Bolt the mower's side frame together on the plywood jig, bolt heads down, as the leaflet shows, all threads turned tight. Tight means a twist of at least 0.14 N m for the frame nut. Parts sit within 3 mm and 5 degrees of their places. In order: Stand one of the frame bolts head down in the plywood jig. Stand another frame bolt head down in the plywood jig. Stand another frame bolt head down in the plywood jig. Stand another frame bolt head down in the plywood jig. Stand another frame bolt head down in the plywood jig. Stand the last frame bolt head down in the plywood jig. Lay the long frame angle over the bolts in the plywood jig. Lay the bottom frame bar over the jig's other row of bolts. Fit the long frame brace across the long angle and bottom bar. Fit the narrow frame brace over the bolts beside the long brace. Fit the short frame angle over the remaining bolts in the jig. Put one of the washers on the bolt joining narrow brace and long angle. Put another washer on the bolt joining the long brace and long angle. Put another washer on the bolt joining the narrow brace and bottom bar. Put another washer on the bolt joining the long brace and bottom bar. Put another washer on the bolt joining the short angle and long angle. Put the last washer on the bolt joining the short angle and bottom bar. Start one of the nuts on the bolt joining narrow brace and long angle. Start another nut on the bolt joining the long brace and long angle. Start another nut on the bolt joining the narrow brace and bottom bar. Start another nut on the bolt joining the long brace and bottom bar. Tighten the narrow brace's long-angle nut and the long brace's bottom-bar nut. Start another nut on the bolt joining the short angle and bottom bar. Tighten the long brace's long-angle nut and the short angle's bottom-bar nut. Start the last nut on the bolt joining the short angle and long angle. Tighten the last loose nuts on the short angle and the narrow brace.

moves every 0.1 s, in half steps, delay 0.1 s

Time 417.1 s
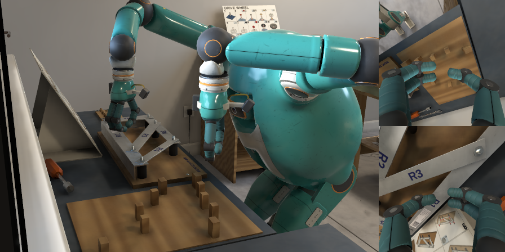C517 R453605579500600499454499411020t500481629i512518631m488518630e458527649 L511590487500600500485500401019t500519629i512482631m488483630e587538481

R458502619502520499500e497496609
R457502617502520499500e504500607
R459500616500520500500e512502605
R459500616500520500500e517508601
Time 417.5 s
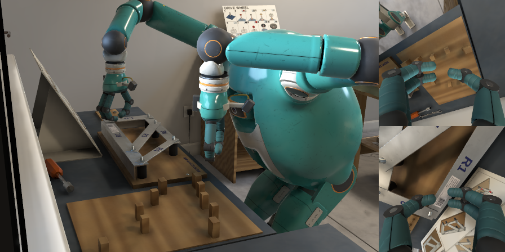C517 R445605602500600500442500418020t500481629i512518631m488518630e457526674 L511590487500600500485500401019t500519629i512482631m488483630e587537481

R458500619502520499500e523512600
R458500619502520499500e530512593
R459500616502520499500e534512586
R459500616502520499500e536516581
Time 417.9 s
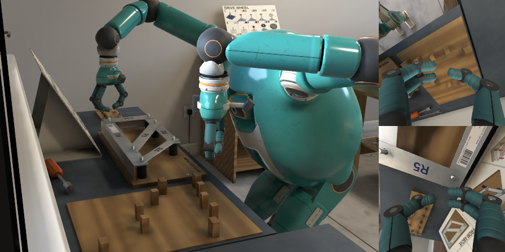C517 R434605632500600500429500430020t500481629i512518631m488518630e462528696 L511590487500600500485500401019t500519629i512482631m488483630e587537481

R460502618500520500500e539520576
R459510616500520500500
R463536601502522499500
R470560582502524499500
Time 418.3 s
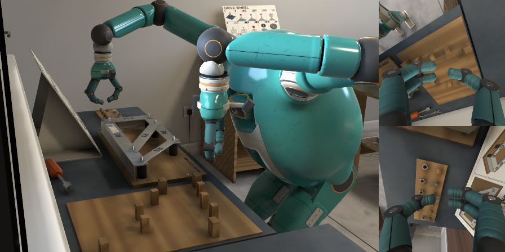C517 R425607657500600499419500442020t500481629i512518631m488518630e471533713 L511590487500600500485500401019t500519629i512482631m488483630e587537481

R483562547501518502500
R495550518501512502500
R499530504
hold
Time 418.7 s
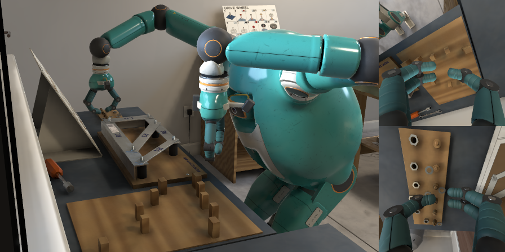C517 R422619666500600500412500452020t500481629i512518631m488518630e472537717 L511590487500600500485500401019t500519629i512482631m488483630e587537481

hold
hold
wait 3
R500510500
R500518500
